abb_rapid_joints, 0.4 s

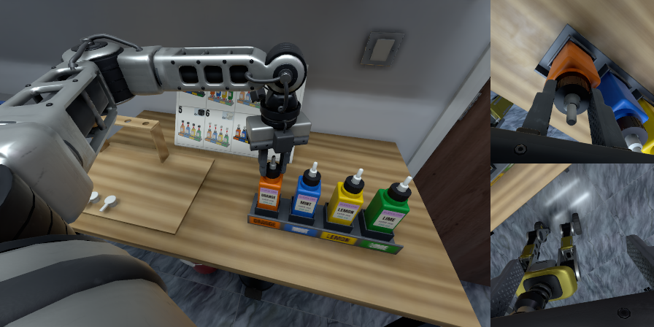R joints 149 47 -102 101 136 -113 59, 310 -211 444, 0 0 -100, 0 -100 0, 110. L joints 90 52 -87 111 -88 93 -73, 413 206 152, -1 0 -100, 75 -67 0, 33. Torso joints 482. Base. Head 37 42. Camera 107 50 472, 59 45 -67, 60 -80 0
T_ROB_R: MoveAbsJ [148.7,47.5,-101.7,101.3,136.3,-112.8,59.5], vmax, fine, tool0;
T_ROB_R: g_MoveTo 110.0;
T_ROB_L: MoveAbsJ [90.4,51.7,-87.5,111.0,-88.5,92.6,-72.5], vmax, fine, tool0;
T_ROB_L: g_MoveTo 33.4;
Set_torso [482.0];
Set_base [0.0,0.0,0.0];
Set_head [37.0,42.1];

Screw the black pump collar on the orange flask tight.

T_ROB_R: MoveAbsJ [148.6,47.6,-101.8,101.7,136.2,-112.5,59.5], vmax, fine, tool0;
T_ROB_L: MoveAbsJ [89.4,51.7,-87.0,111.0,-88.9,92.7,-123.1], vmax, fine, tool0;
T_ROB_L: g_MoveTo 27.4;
Set_torso [483.9];
Set_base [-0.2,0.0,0.0];
Set_head [36.8,42.0];
